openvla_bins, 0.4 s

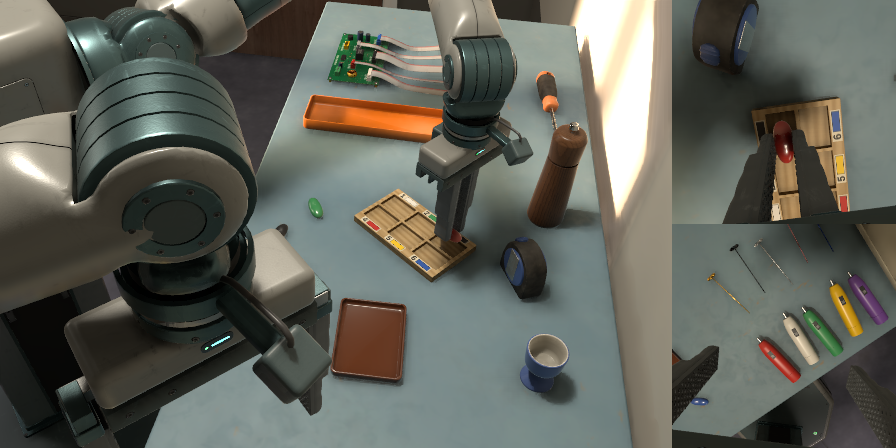R -79 155 475, -2 70 71, -82 39 -41, 128. L 164 3 965, -1 71 71, -75 46 -47, 18. Camera 733, 1 -70 -71

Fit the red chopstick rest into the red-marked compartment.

128 128 128 128 128 128 255 83 110 146 128 128 128 26
